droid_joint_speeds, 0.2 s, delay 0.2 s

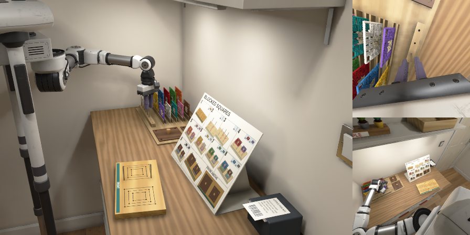R joints -63 92 94 109 89 86 28, 713 73 88, 0 0 -100, -96 -28 0, 18. Torso joints 646. Base. Camera -34 -1385 702, 49 78 -38, 85 -53 0

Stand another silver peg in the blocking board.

[0.00, -0.01, 0.02, 0.00, 0.02, -0.01, 0.00, 0.83, 0.000, 0.000, 0.000, 0.00]
